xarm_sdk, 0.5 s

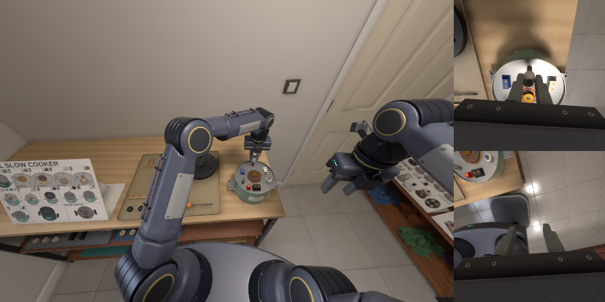R 282 -264 1222, 0 0 -100, 0 -100 0, 48. L 536 -71 1034, 0 0 -100, 8 -100 0, 20. Base. Camera 52 7 1592, 67 8 -74, 11 -99 0
right.set_servo_cartesian([282.4, -264.0, 1222.3, -179.9, 0.1, 0.0])
right.set_gripper_position(368)
left.set_servo_cartesian([536.0, -71.3, 1034.2, -179.9, -0.1, 4.6])
left.set_gripper_position(151)
base.move(0.0, 0.0, 0.0)

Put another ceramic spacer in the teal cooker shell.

right.set_servo_cartesian([282.1, -263.9, 1222.3, -179.9, 0.1, 0.0])
left.set_servo_cartesian([535.7, -71.4, 1027.5, -180.1, -0.2, 4.6])
left.set_gripper_position(73)
base.move(0.0, -0.2, 0.0)
